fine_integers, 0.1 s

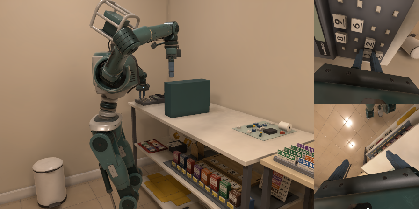R 342 -237 396, 0 0 -100, 0 100 0, 110. L 112 814 43, -8 14 -99, -88 -48 0, 22. Base. Camera 298 -1509 562, -2 97 -24, 100 2 -2
34200,-23718,39635,4,-31416,-3,11000,11195,81402,4323,-26236,15629,2084,2153,0,0,0

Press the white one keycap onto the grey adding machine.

34214,-23700,39636,4,-31415,1,11000,11192,81416,4222,-26213,15652,2119,1223,10,-14,-1
